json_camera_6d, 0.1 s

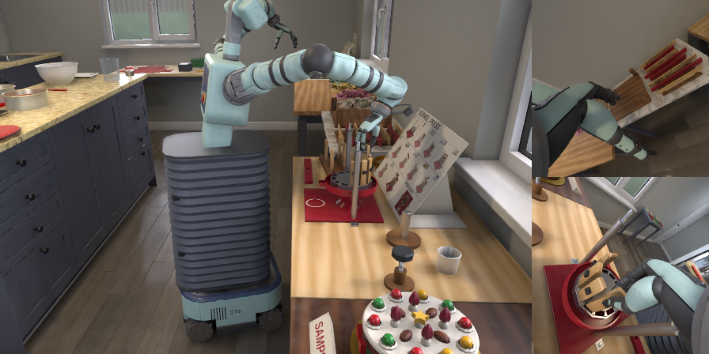R 324 -89 1338, 1 92 38, -88 19 -44, 5, tips 13 31 104, 17 49 105, 3 48 105. L 95 -636 2035, 2 92 39, -98 9 -18, 81, tips 13 10 103, 18 -89 104, 3 -90 105. Base. Camera 629, -2 -92 -39
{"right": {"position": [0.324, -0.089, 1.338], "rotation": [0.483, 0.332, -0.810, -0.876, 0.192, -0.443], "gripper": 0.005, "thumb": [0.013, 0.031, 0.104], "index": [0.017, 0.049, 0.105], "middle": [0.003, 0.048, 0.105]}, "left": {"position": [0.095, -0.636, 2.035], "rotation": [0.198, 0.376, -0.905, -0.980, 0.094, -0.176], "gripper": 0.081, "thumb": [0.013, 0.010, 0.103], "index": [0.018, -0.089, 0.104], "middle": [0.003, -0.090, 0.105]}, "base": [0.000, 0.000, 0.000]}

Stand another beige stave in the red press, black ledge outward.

{"right": {"position": [0.325, -0.084, 1.338], "rotation": [0.521, 0.331, -0.787, -0.854, 0.203, -0.480], "gripper": 0.000, "thumb": [0.014, 0.043, 0.100], "index": [0.017, 0.041, 0.102], "middle": [0.004, 0.044, 0.103]}, "left": {"position": [0.096, -0.636, 2.035], "rotation": [0.198, 0.375, -0.906, -0.980, 0.094, -0.176], "gripper": 0.081, "thumb": [0.013, 0.010, 0.103], "index": [0.018, -0.089, 0.104], "middle": [0.003, -0.090, 0.105]}, "base": [0.000, 0.000, 0.000]}
